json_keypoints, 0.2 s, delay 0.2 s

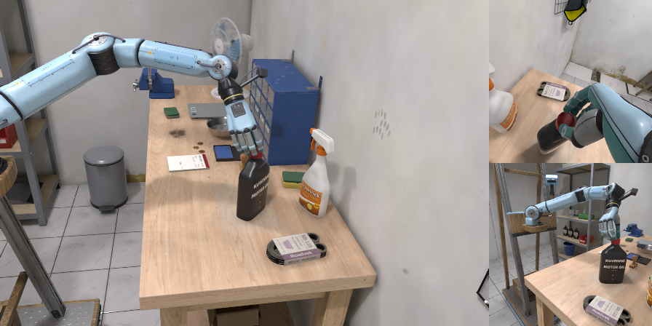R 958 -76 1116, 36 2 -93, -2 -100 -3, 23, tips 17 28 123, 23 64 125, 4 68 126, -12 60 122, -27 62 110. Camera 710 -1073 1649, 19 85 -50, 98 -18 6
{"arm": {"points": [914.4, -78.6, 1228.1, 958.6, -54.4, 1117.1, 957.8, -97.2, 1115.7], "thumb": [16.6, 28.4, 123.4], "index": [23.1, 64.1, 125.1], "middle": [4.4, 68.5, 125.9], "ring": [-12.3, 60.3, 121.7], "little": [-27.2, 62.5, 109.5]}}

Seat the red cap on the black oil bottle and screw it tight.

{"arm": {"points": [919.5, -60.6, 1204.6, 964.2, -59.3, 1092.4, 953.5, -85.2, 1091.3], "thumb": [17.8, 52.4, 115.1], "index": [20.4, 50.2, 120.8], "middle": [4.5, 58.9, 122.6], "ring": [-12.3, 60.9, 121.7], "little": [-27.1, 62.9, 109.6]}}
